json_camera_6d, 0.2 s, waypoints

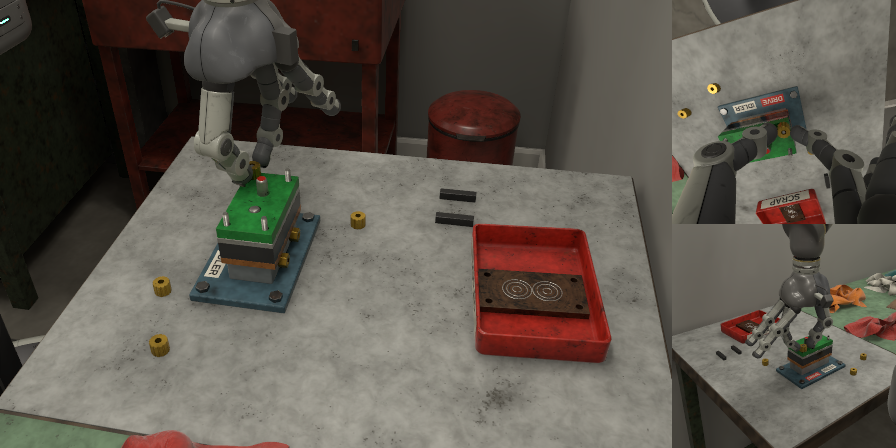R -91 -73 774, 3 80 60, 49 -54 69, 16, tips 0 -21 176, 30 125 157, 0 18 178, -30 123 159. Base. Camera 512, -3 -80 -60
{"arm": {"position": [-0.091, -0.073, 0.774], "rotation": [-0.873, -0.273, 0.404, 0.487, -0.537, 0.688], "gripper": 0.016, "thumb": [0.000, -0.021, 0.176], "index": [0.030, 0.125, 0.157], "middle": [0.000, 0.018, 0.178], "ring": [-0.030, 0.123, 0.159]}, "base": [0.000, 0.000, 0.000]}

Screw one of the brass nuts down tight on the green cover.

{"arm": {"position": [-0.091, -0.073, 0.774], "rotation": [-0.864, -0.283, 0.416, 0.502, -0.532, 0.681], "gripper": 0.000, "thumb": [0.000, -0.017, 0.174], "index": [0.030, 0.121, 0.161], "middle": [0.000, 0.010, 0.175], "ring": [-0.030, 0.122, 0.160]}, "base": [0.000, 0.000, 0.000]}
